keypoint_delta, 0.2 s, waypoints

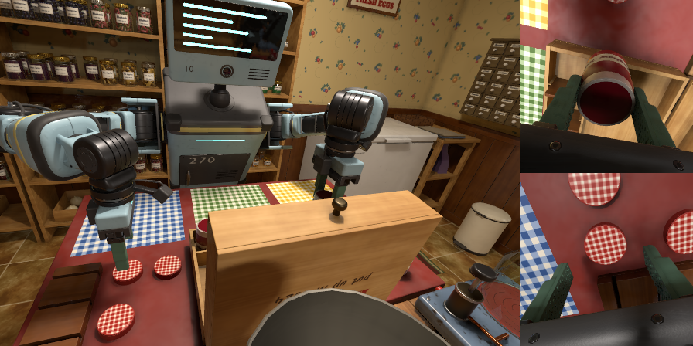R -232 391 381, 0 100 0, 33 0 -94, 76. L 187 302 491, -1 100 0, 33 0 -94, 52. Base. Camera 468, 5 45 89, 99 -11 0

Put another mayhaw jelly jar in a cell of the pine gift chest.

R500500500 L477497503495500509502500491 B500500500
